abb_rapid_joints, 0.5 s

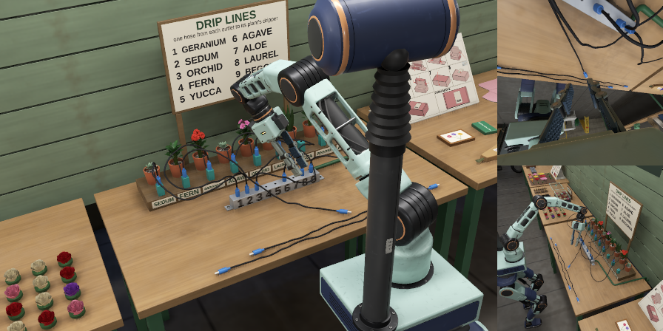R joints -22 46 -18 74 -8 87 -31, 519 9 164, -36 -40 -84, 66 -75 7, 34. Torso joints 330. Base. Camera -688 583 984, 81 -28 -52, -37 -93 -8
MoveAbsJ [-22.0,45.9,-17.8,73.6,-8.0,86.9,-31.0], vmax, fine, tool0;
g_MoveTo 34.4;
Set_torso [330.1];
Set_base [0.0,0.0,0.0];

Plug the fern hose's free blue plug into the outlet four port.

MoveAbsJ [-20.8,56.5,-19.1,78.2,-12.4,82.1,-35.8], vmax, fine, tool0;
Set_base [0.0,0.1,0.0];
